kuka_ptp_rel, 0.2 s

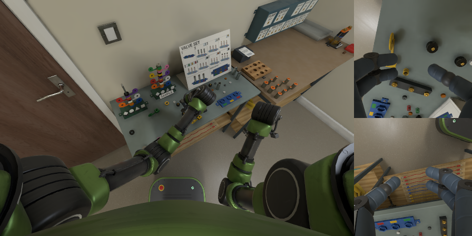R joints 20 -3 136 -29 -102 -147, 384 -391 914, 0 0 -100, -38 93 0, 38, tips 0 -28 145, 12 27 147, -12 27 147. L joints -41 26 87 -42 -105 -104, 540 -79 863, 5 -3 -100, 66 75 1, 40, tips 0 29 130, 12 -28 131, -12 -28 131. Torso joints 562. Base. Head 0 60. Camera 100 -2 1551, 50 0 -87, 0 -100 0

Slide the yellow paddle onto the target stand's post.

R: GRIP(37.7)
L: PTP_REL {A1 -2.44, A2 4.09, A3 -7.63, A4 0.53, A5 1.68, A6 0.95}
L: GRIP(40.3)
